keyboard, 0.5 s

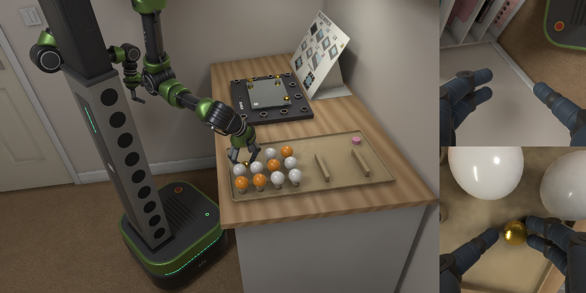R -2 772 903, 0 100 0, -92 0 -40, 30, tips 0 -24 146, 12 23 147, -12 23 146. L -452 752 1447, 30 92 25, -70 39 -60, 46, tips 0 32 145, 12 -31 147, -12 -30 147. Base. Camera 1594, -7 61 79, 99 12 0

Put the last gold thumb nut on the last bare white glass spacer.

R> x25 thumb 0 8 0 index 0 -8 0 middle 0 -9 1
